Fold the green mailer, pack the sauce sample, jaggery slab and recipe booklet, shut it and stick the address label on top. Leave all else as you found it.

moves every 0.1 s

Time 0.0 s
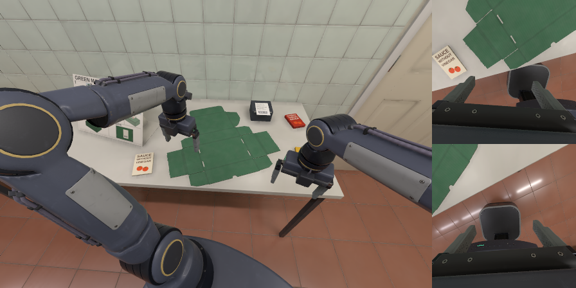C548 R558619313500600500591500458110e579535242 L469618356500600500591500458110e439536288

R500499499 L500499499
B501499503
R500500499 B503495512
B507489524
B511484537
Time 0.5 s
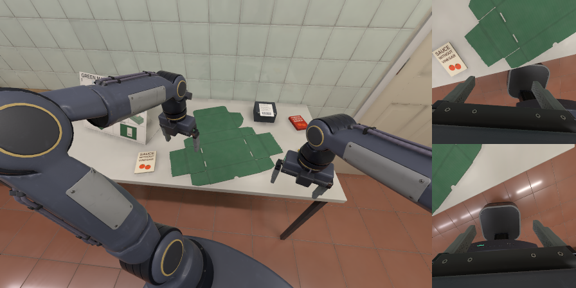C548 R559619314500600500591500458110e578535242 L470618356500600500591500458110e439536289

B515480549
B518476558
B520472567
B522470572
B524468578
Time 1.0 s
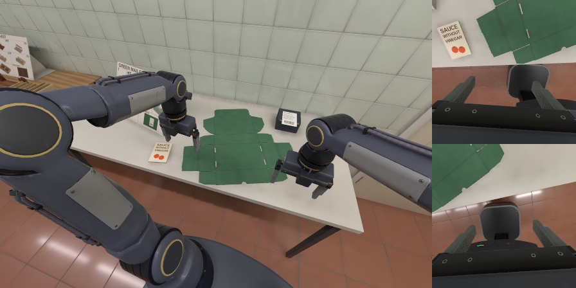C548 R559619314500600500591500458110e577535240 L470618356500600500591500458110e438536290

B526466583
B525466582
B525467579
B524468577
B522471570
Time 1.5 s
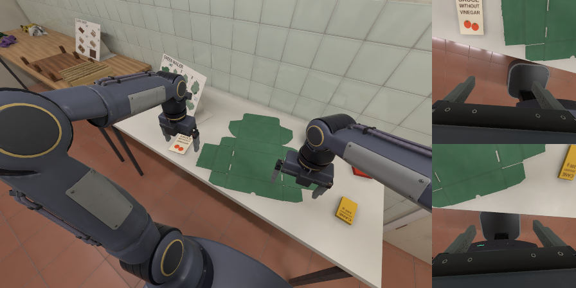C548 R558619314500600500591500458110e577535240 L469618356500600500591500458110e438536290

B519474565
B516478554
B513481545
B509486531
B506492520
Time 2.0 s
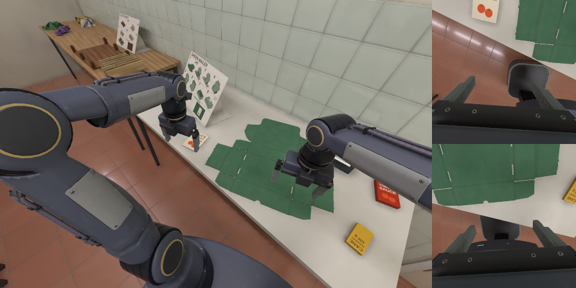C548 R558619313500600500591500458110e578535242 L469618356500600500591500458110e438536288

hold
hold
hold
hold
hold
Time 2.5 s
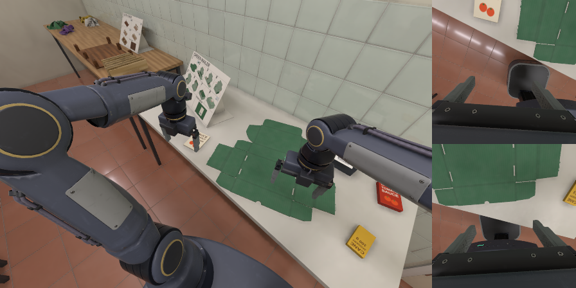C548 R558619314500600500591500458110e579535243 L469618356500600500591500458110e439536288

R516510513500500501460 L520508501
R531519528501500501460 L539516502
R540525536501500501460 L551522504
R538524535501500501500 L550521504
R538524534501500501500 L549520503
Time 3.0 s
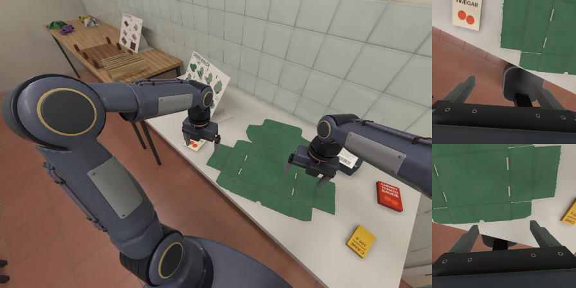C548 R574630328498600500591502458091e581539255 L490627358500600499591500458110e445537299

R539524535501500501460 L550520503
R538524534502500501460 L549520503
R538524534502500501500 L549521503
R537523534501500501500 L548520503
R537523535501500501500 L548520503
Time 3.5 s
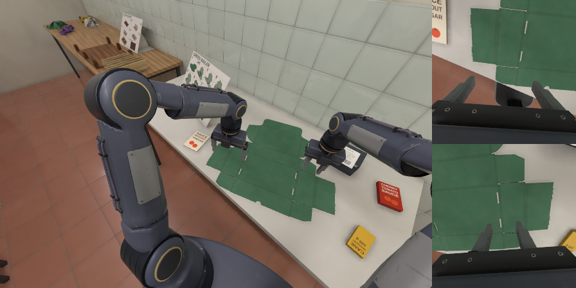C548 R594642346495600501590505458044e588550272 L515637360500600500591500458110e460542315

R537524535501500501500 L550521503
R536524534501500501500 L548520503
R537524535502500501500 L549520504
R536523533502500501500 L549521504
R523515521 L549521504
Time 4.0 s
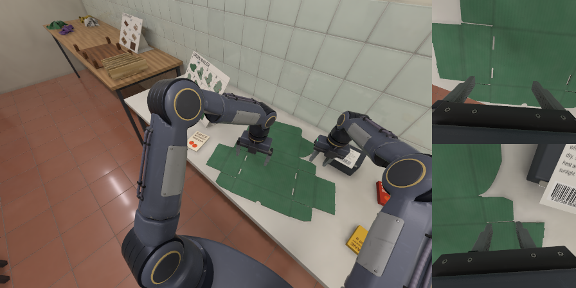C548 R613655363493600503590508458044e595570288 L540649362499600499591500458110e479551325

R508505508 L546519503
L528511501
L510504500
hold
hold
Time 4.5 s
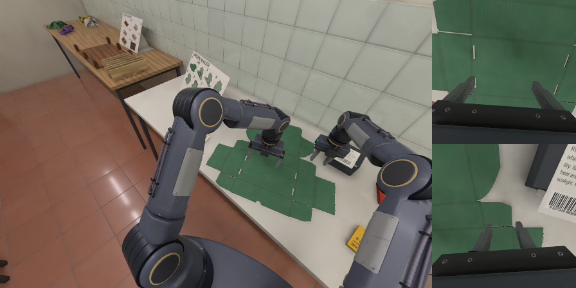C548 R613655364493600503590508458044e596573290 L550653363500600500591500458110e490558328

hold
L499499499
L498498499
R499498499
hold
L499499498
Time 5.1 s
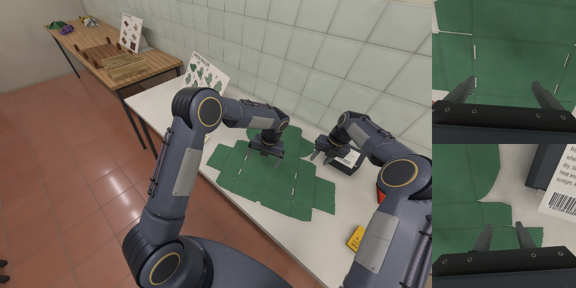C548 R613655364493600504590508458044e596573290 L550653363500600500591500458110e490557328

R499499500
hold
R499508499 L499509500
R498524498 L499527499
R499533498 L499537499500501500500
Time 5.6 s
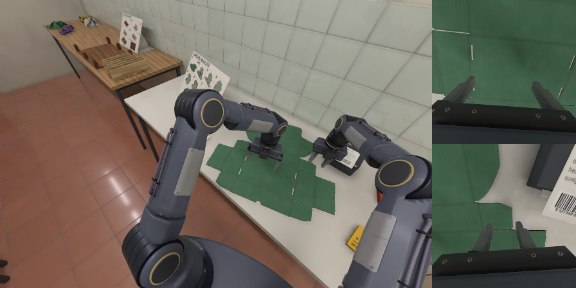C548 R613661364493600503590508458044e596574291 L550660363500600500591500458110e491559329

R499529499 L500533499
R499518499 L500522500
R499512499 L499516499
R499508499 L499512499
R499507500 L499511498
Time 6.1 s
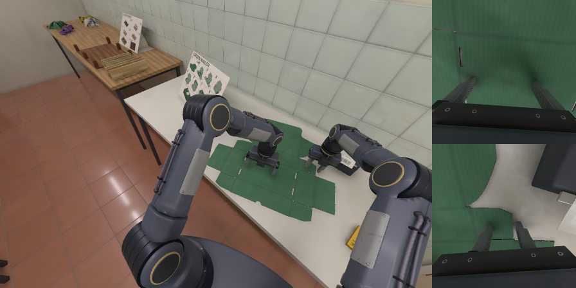C548 R613669364493600504590508458044e597579293 L550670363500600500590500457110e495564332

R499504500 L498509498
hold
hold
R498503500
R497502501
R494501502
